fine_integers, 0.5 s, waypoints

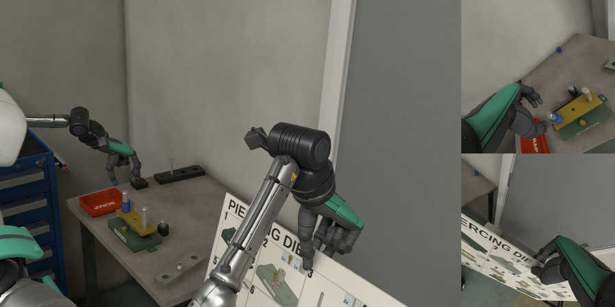R 443 -439 403, -18 -1 -98, 98 2 -18, 0, tips 16 39 124, 25 50 126, 7 51 124, -10 43 56, -22 42 51. L 529 388 156, 4 2 -100, -100 -1 -4, 35, tips 15 -22 124, 24 -72 125, 6 -72 126, -10 -40 66, -22 -39 59. Base. Camera -98 -944 907, 55 73 -42, 81 -58 4
44323,-43894,40309,-21069,-21509,2057,0,1604,3897,12404,2484,5011,12563,734,5120,12445,-1024,4283,5609,-2195,4179,5071,52922,38765,15627,-21990,21858,-190,3506,1538,-2171,12431,2407,-7182,12523,645,-7172,12559,-983,-3991,6599,-2162,-3938,5948,0,0,0

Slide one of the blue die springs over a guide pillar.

44293,-43857,40477,-21068,-21505,2060,0,2346,7488,10408,1686,2907,11462,452,3728,11579,-1060,4230,5590,-2127,4097,5141,52911,38775,15808,-21999,21862,-191,3545,1553,-2121,12431,2409,-7170,12523,641,-7179,12556,-984,-3991,6607,-2146,-3952,5955,102,153,1
